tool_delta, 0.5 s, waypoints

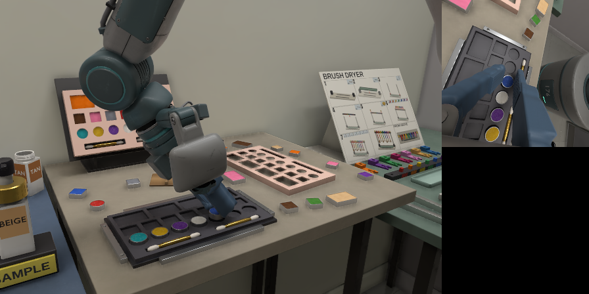R 11 255 503, 57 81 14, 53 -23 -82, 21. Base. Camera 291, 1 31 95, 100 -2 0

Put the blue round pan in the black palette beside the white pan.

R497499505500500500496 B500500500
